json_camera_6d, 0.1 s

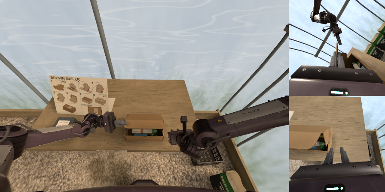R 166 191 633, -2 4 100, 99 -12 2, 22. L -100 154 641, 98 8 -17, -1 92 39, 2. Base. Head 0 49. Camera 1616, 0 -65 -76
{"right": {"position": [0.166, 0.191, 0.633], "rotation": [-0.125, -0.991, 0.041, 0.992, -0.124, 0.023], "gripper": 0.022}, "left": {"position": [-0.100, 0.154, 0.641], "rotation": [-0.191, 0.377, -0.906, -0.006, 0.923, 0.385], "gripper": 0.002}, "base": [0.000, 0.000, 0.000], "head": [0.000, 0.861]}

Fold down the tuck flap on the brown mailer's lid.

{"right": {"position": [0.176, 0.187, 0.623], "rotation": [-0.263, -0.937, 0.231, 0.965, -0.249, 0.087], "gripper": 0.022}, "left": {"position": [-0.100, 0.161, 0.644], "rotation": [-0.191, 0.506, -0.841, -0.005, 0.856, 0.516], "gripper": 0.000}, "base": [0.000, 0.000, 0.000], "head": [0.000, 0.861]}
